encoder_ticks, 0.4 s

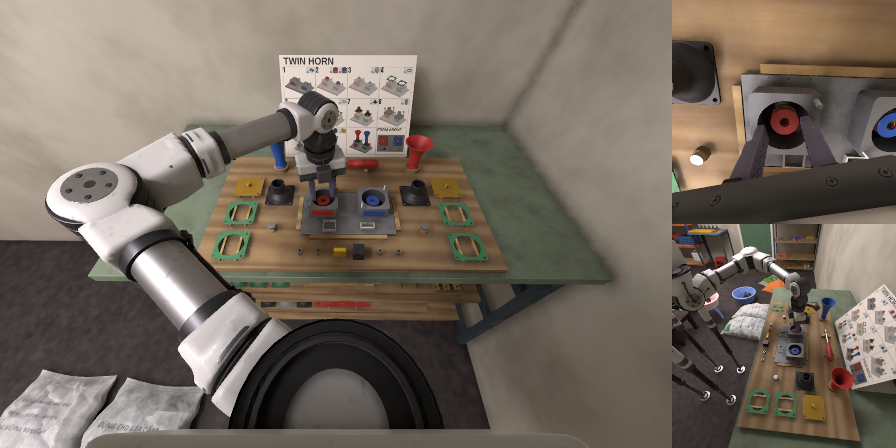R joints -58 100 91 107 81 86 117, 721 36 938, 0 0 -100, 25 -97 0, 39. Torso joints 640. Base. Head 0 52. Camera 245 0 1423, 61 0 -79, 0 -100 0
1385,3186,3085,3268,2965,3025,3377,39,640,0,0,2048,2049,2644

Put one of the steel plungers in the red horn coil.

1254,3215,3030,3317,2923,3056,3450,29,639,0,0,2048,2048,2644
